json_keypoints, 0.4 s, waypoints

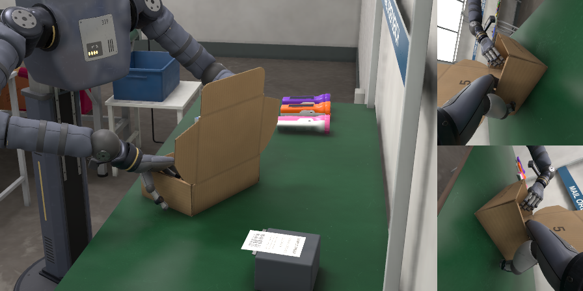R 518 -156 788, 52 13 -84, -3 99 13, 60, tips 14 12 124, 21 89 126, 4 85 126, -13 82 122, -28 85 110. L 537 98 797, 52 -20 -83, 15 98 -14, 18, tips 15 -42 122, 20 -75 125, 4 -73 125, -13 -71 121, -28 -72 110. Base. Camera 1456 -1182 1478, -57 73 -37, 79 61 -1
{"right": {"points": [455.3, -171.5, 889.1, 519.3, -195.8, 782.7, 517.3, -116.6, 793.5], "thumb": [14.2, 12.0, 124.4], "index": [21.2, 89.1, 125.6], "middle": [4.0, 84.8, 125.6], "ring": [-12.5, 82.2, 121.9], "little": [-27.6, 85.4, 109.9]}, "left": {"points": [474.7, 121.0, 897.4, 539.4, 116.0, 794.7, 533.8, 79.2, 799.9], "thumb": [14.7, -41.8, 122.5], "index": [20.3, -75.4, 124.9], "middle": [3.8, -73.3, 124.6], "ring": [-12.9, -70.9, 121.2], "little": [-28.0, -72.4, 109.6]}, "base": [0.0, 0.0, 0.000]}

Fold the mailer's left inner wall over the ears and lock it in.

{"right": {"points": [456.4, -169.4, 921.0, 519.8, -195.8, 814.4, 519.0, -114.4, 825.4], "thumb": [14.5, 8.4, 124.4], "index": [21.2, 85.0, 125.6], "middle": [4.0, 85.3, 125.4], "ring": [-12.5, 85.9, 122.0], "little": [-27.6, 88.4, 108.9]}, "left": {"points": [475.8, 120.4, 892.7, 539.0, 108.9, 790.7, 535.7, 86.7, 793.7], "thumb": [19.6, -63.8, 112.5], "index": [20.7, -62.2, 122.3], "middle": [3.8, -65.3, 122.6], "ring": [-12.0, -66.8, 120.1], "little": [-27.6, -73.0, 109.6]}}
